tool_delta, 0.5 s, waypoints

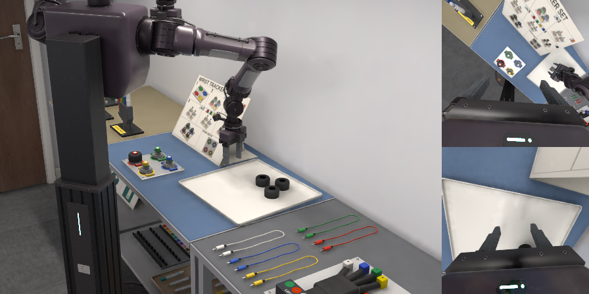R 45 886 2020, -1 100 0, 64 0 77, 65. L -207 469 2189, 0 100 0, 94 0 -34, 110. Base. Camera 971, 0 38 92, 100 0 0

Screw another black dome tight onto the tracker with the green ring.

R377524507500500500500 L500500500500500500500 B500500500
